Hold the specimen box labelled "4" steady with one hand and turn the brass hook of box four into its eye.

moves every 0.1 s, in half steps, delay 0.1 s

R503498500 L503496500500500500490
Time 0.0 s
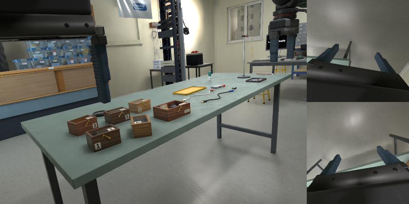C513 R611516427500600500418500443110e736478437 L469514307500600500418500443110e503478186

R486500500500496503500 L502500516501504499500
R456506500499488507500 L500506544504512498479
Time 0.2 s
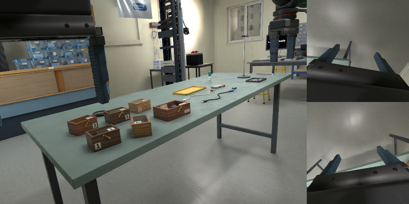C513 R611516427500600500418500443110e737478437 L469514308501600500418501443100e503478186

R425514504499482513500 L496512571507518496500
R407520506499476516500 L496518589508522494485
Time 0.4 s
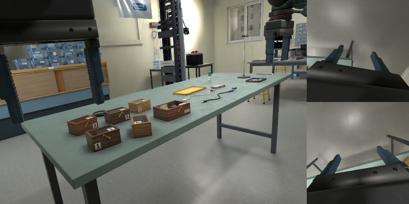C513 R605517427497600499421497439110e733479437 L469515314502600502415502448084e502477190

R397522504501474517500e418526500 L496520598511524494500e479478587
R395520503501472517500e416524495 L497520599513526495485e479482593
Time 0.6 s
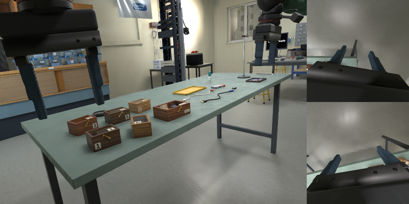C513 R594519428492600498427493432110e726481437 L468518324505600504411506455069e500475197

R397520502501472520500e416528493 L499520598513526495500e482486593
R397520502502474521500 L499520598513526495484e483492597
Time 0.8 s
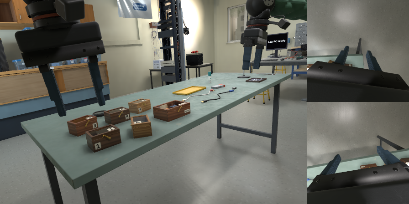C513 R583522429486599497435489425110e718483437 L467520334508599508407510465053e498473205

R395520503503474520500 L497522599514526497500e485500598
R395522503503474520500 L497522599513524498485e487506598
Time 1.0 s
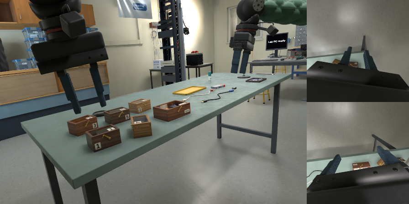C513 R571525430479598496444485419110e711486436 L467523345511599511404513474037e496471214

R395522503506474520500 L496524598513524498500e490508601
R397524504506474520500 L497524599516526498487e492512605
